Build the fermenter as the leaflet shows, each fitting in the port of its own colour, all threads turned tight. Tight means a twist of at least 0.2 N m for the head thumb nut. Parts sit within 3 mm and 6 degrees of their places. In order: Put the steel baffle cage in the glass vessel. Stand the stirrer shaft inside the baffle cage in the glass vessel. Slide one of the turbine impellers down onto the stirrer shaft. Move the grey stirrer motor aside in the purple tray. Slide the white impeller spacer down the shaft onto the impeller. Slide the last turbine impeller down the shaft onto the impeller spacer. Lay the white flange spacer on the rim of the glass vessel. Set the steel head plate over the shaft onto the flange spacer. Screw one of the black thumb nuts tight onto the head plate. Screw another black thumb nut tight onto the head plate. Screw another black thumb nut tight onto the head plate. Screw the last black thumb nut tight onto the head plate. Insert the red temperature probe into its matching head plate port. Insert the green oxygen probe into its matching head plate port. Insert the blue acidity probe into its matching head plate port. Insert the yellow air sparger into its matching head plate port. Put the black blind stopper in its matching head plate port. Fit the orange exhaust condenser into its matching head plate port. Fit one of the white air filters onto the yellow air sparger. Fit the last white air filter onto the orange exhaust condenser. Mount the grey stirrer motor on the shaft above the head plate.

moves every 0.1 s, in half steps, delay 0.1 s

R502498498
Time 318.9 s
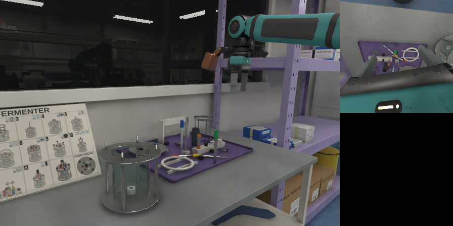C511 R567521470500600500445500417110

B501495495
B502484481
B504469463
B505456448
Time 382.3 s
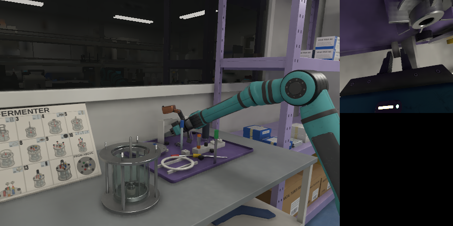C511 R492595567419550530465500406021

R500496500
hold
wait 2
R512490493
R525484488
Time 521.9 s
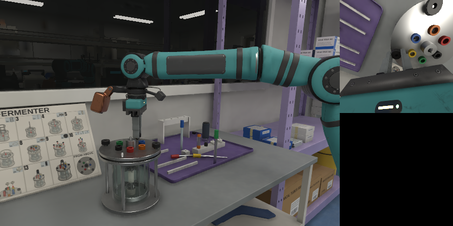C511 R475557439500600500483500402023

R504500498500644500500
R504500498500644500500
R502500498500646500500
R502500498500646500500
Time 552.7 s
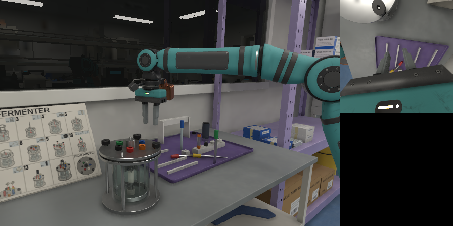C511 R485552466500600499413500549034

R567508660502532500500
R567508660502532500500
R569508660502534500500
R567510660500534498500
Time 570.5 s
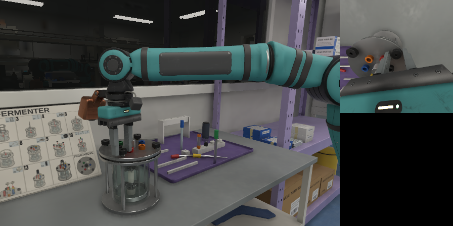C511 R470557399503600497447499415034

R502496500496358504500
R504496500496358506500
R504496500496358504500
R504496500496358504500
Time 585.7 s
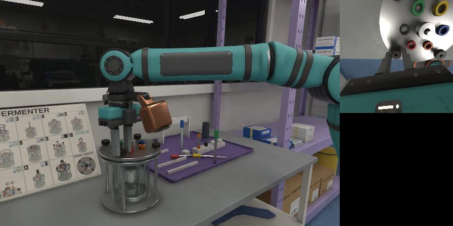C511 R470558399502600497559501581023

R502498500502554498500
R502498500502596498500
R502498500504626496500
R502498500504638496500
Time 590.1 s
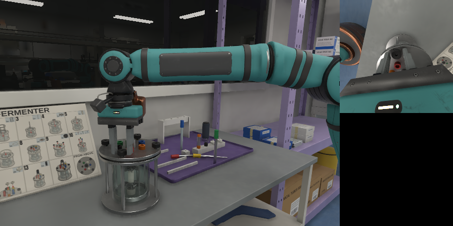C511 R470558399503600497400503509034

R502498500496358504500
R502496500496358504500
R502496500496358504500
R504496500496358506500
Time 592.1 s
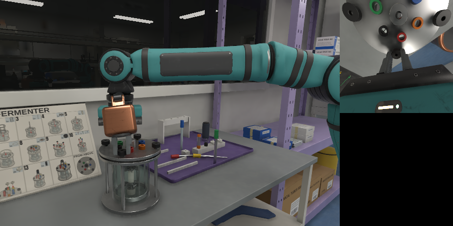C511 R470558399502600497599499514023

R504498500502624496500
R504498500504636494500
R504498502504642494500
R504498500502642494500
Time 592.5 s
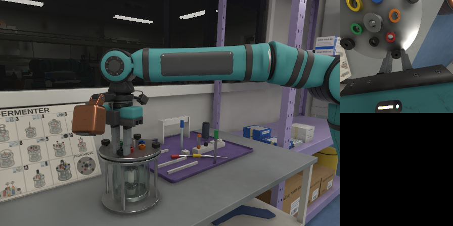C511 R470558399501600497586498450023

R504498500502644494500
R504498500502644494500
R504498500502644494500
R506498500502642494500
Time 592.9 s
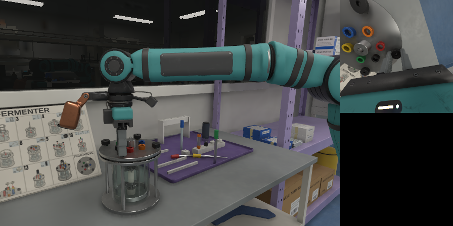C511 R470558399501600497523497403023

R506498500502642494500
R506498500504642494500
R506498500504644494500
R504498500504644494500
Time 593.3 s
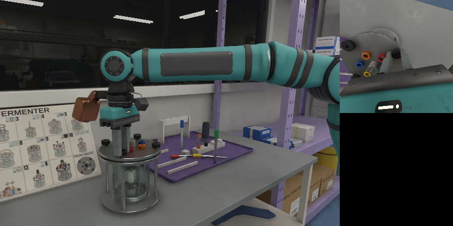C511 R470558399501600497446498416023

R504498500504630494500
R504498500504590494500
hold
hold
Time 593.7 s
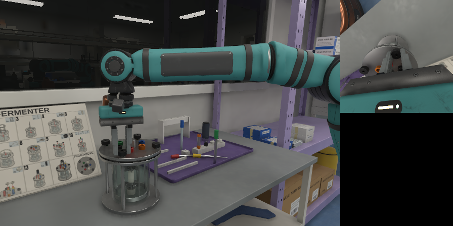C511 R470558400501600497406500467023

hold
hold
R504498500502534498500
R504498500502568496500
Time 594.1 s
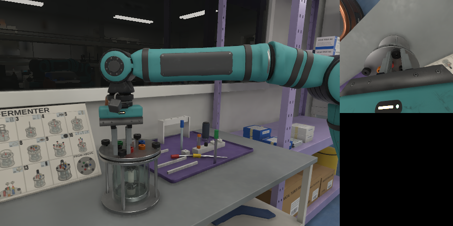C511 R470558400501600497404501471023

R504498500502596496500
R504498500502600496500
R504498500502574496500
hold
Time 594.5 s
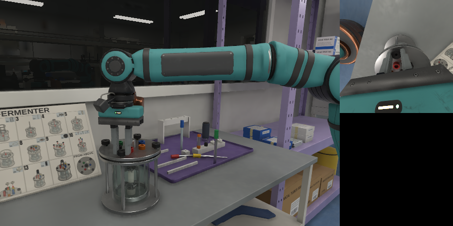C511 R470558400500600497402501519023

hold
hold
hold
R504498500500504498500
hold
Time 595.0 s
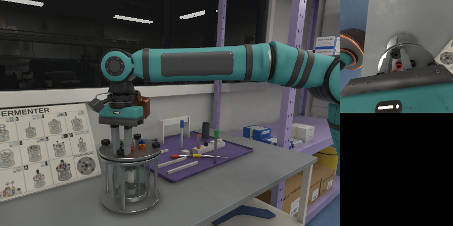C511 R470558400501600497405502530023

hold
R504498500500504498511
hold
hold
R504498500500502498500
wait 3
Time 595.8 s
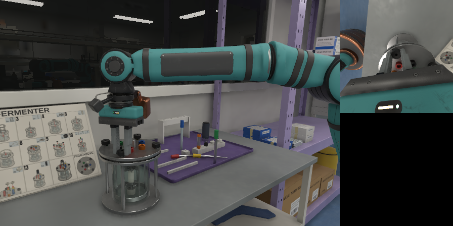C511 R470558400501600497405502530033

hold
R502482500
R502456500
R504418504
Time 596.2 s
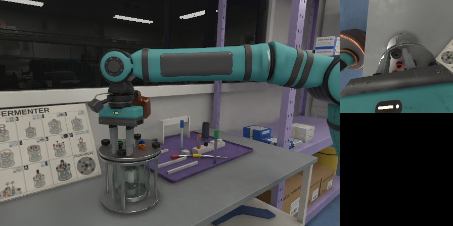C511 R470558400502600497405503531034

R507384514
R519386545504504500500
R533420590508512498500
R546470628516522493500
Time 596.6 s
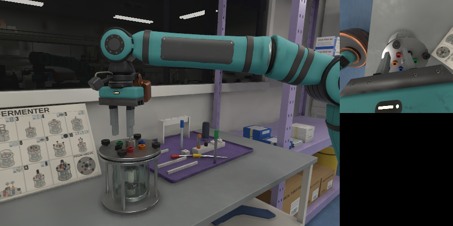C511 R471543402502600498405502531034

R553512649523530489500
R557542653531538486500
R559560653533542484500
R559568651535544480497
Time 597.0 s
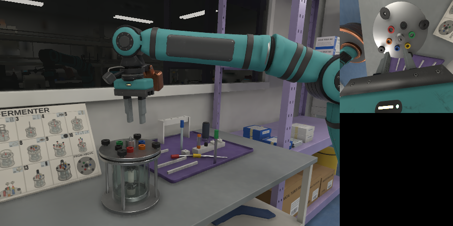C511 R478542424507599508411503545034

R559572651533544478500
R559574649533544476500
R561574647531544474500
R563574647528544472500
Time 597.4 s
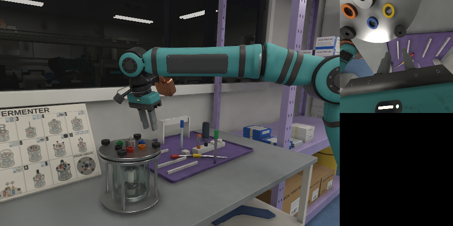C511 R487553448522595522425502566031

R561574647526544470500
R561574645524544469497
R560576641524544467500
R560578635522542467500
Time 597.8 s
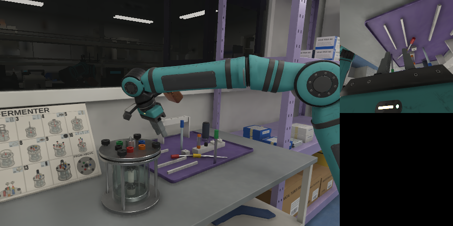C511 R496566471542587527444502583027

R558580631518540467500
R551580617514534473500
R542578600509524479500
R532568574505514488500
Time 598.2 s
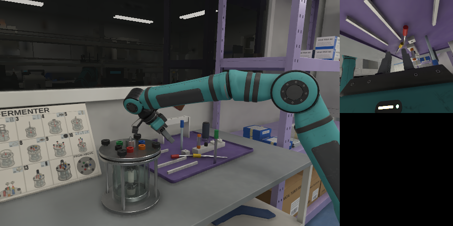C511 R505579493562575523464501593028

R521556547504508494500
R514538525
hold
hold
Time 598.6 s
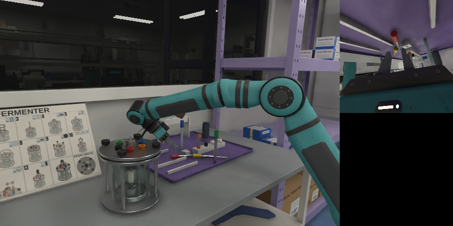C511 R509589503567571521471500596028

hold
hold
R500514500
R500530500
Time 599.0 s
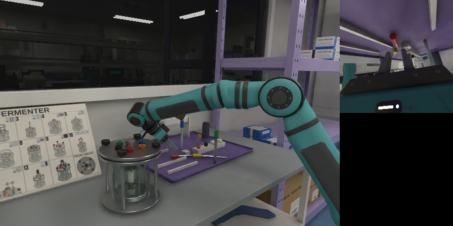C511 R509590503568571521471500596028

R500544500
R500548500
R502540500
R502530500
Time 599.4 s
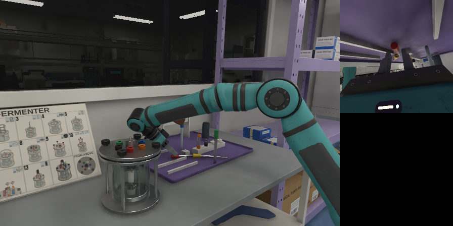C511 R509597503568571521471500596028

R502516500
hold
hold
R502498500
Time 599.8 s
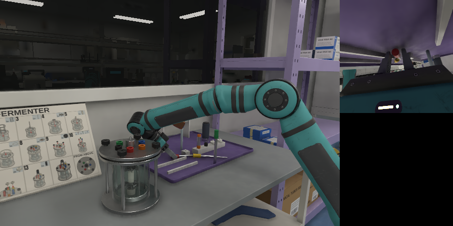C511 R509600503568571521471500596028

R502498500
hold
R502498500500500500472
hold
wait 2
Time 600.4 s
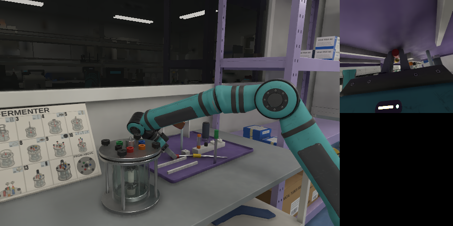C511 R509600503568571521471500596017

R502482498
R502454494
R497418482498498506500
R488386463495494514500
R478368439492490527500
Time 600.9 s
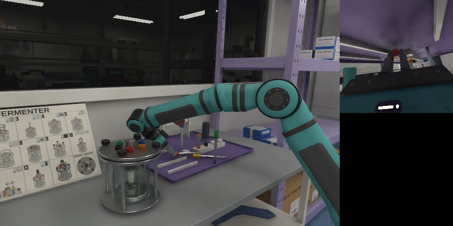C511 R508595502567571521471500596017

R469362420484484541500
R462366404479480553500
R458372392475476560500
R453376383472474562500
